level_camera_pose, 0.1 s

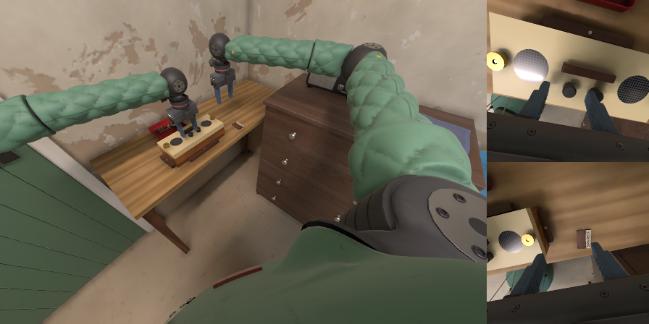R -89 393 749, 0 100 0, 64 0 77, 70. L -237 449 567, 0 100 0, 64 0 77, 55. Base. Head -28 49. Camera 559, 0 76 65, 100 0 0
R478598437500600500564500577070 L441612392500600500564500577055 B500500500 E500500

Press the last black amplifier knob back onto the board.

L438606388500600500564500577070
